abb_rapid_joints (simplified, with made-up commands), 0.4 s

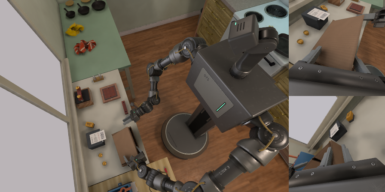R joints 24 30 -81 87 52 -31 -101, 575 -207 113, 95 6 -30, -14 -80 -58, 30. L joints 70 17 -122 64 -1 16 -113, 613 22 123, 21 -74 -64, -98 -20 -9, 94. Torso joints 919. Base. Camera 533 172 1220, -15 -42 -90, -90 42 -4
T_ROB_R: MoveAbsJ [23.9,30.3,-81.1,86.7,52.1,-31.0,-100.8], v10, fine, tool0;
T_ROB_R: g_MoveTo 30.4;
T_ROB_L: MoveAbsJ [70.3,16.7,-122.2,64.2,-0.7,15.5,-112.8], v10, fine, tool0;
T_ROB_L: g_MoveTo 94.4;
Set_torso [918.7];
Set_base [0.0,0.0,0.0];

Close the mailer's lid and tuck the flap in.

T_ROB_R: MoveAbsJ [26.1,30.8,-74.4,81.7,37.1,-26.1,-76.2], v150, fine, tool0;
T_ROB_L: MoveAbsJ [69.7,15.4,-121.9,61.7,-4.5,19.8,-108.7], v50, fine, tool0;
T_ROB_L: g_MoveTo 108.1;
Set_base [-0.1,0.0,0.0];
